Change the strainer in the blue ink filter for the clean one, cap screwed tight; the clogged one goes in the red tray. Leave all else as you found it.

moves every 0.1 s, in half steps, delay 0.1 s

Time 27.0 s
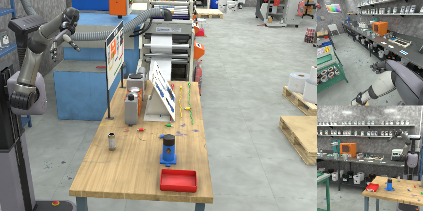C523 R410593599549567444416520450080t513490603i518589604m503590605r489590602e356601670

R574584475503460541500e517498471
R605624475505440557500e524498458
R629664485506420569500e529500448
R641696509509402576500e534504441
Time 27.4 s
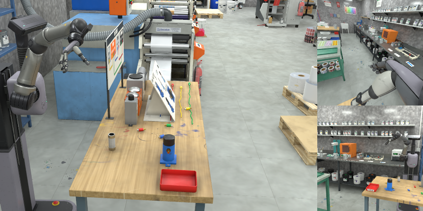C523 R422608595543579457427503432080t513490603i518589604m503590605r489590602e358601666

R644716541508386581500e534506435
R636724579509372576500e533508433
R621716616508364568500e531510431
R598698645510364558500e526512435
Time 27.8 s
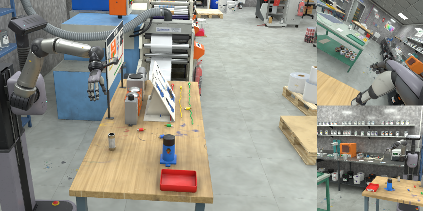C523 R444643602522596483485486402080t513490603i518589604m503590605r489590602e364602656

R574666662510370543500e522514438
R548630661510382530500e516512446
R529592643510402520500e511512456
R514558610507428511500e507508467
